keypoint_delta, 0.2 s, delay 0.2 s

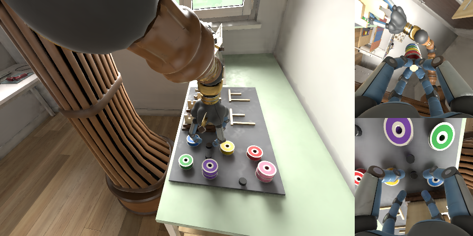R 73 522 466, 0 100 0, -41 0 91, 68, tips 0 -44 178, 44 1 178, 0 44 179, -44 0 179. L 66 264 722, -18 -2 -98, 95 -26 -17, 16, tips 0 18 178, 17 0 178, 0 -18 178, -18 0 178. Base. Camera 602, -7 66 75, 99 11 0

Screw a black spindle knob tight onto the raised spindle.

R501514501492500514506500485t500510500i490499500m500489500r511500500 L500500500487503503515496498t501486492i475500484m502521488r522498486 B500500500
